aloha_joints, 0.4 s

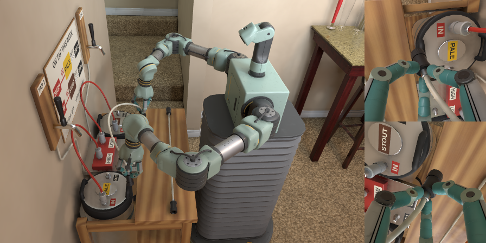R joints 92 43 -93 110 -128 100 51, 505 -198 131, 15 2 -99, -96 25 -14, 15, tips 0 -11 145, 20 9 145, -11 8 145. L joints 92 43 -92 101 -130 103 50, 547 227 142, 17 2 -98, 90 40 17, 14, tips 0 12 145, 18 -8 145, -11 -8 146. Torso joints 346. Base. Camera 440 1029 1045, -9 -77 -63, -100 8 4
[1.606, 0.743, -1.599, 1.762, -2.273, 1.800, 0.877, 0.10, 0.000, 0.012, 0.145, 0.018, -0.008, 0.145, -0.011, -0.008, 0.146, 1.602, 0.758, -1.626, 1.919, -2.233, 1.744, 0.882, 0.11, 0.000, -0.011, 0.145, 0.020, 0.009, 0.145, -0.011, 0.008, 0.145, 0.346, 0.000, 0.000, 0.000]

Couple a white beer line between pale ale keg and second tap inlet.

[1.458, 0.764, -1.416, 1.780, -2.323, 1.598, 1.180, 0.00, 0.000, -0.003, 0.137, -0.001, 0.001, 0.136, 0.007, 0.005, 0.134, 1.445, 0.754, -1.457, 1.960, -2.306, 1.548, 1.188, 0.00, 0.000, 0.001, 0.137, -0.001, 0.000, 0.135, 0.006, -0.003, 0.133, 0.346, 0.000, 0.000, 0.000]
